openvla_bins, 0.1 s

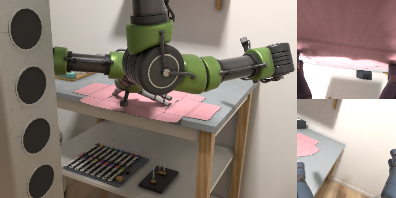R 327 -110 1093, 33 -16 93, 88 -31 -36, 126, tips 0 -103 126, 12 100 130, -12 100 130. L -22 0 1204, 33 44 83, -90 -13 43, 126, tips 0 103 126, 12 -104 127, -12 -102 129. Base. Camera 1170, 2 -94 -34

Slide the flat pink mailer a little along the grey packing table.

128 128 128 128 128 128 255 128 128 128 128 128 128 128 128 128 127 129 126 128 128 128 255 128 128 128 128 128 128 128 128 128 128 128 128
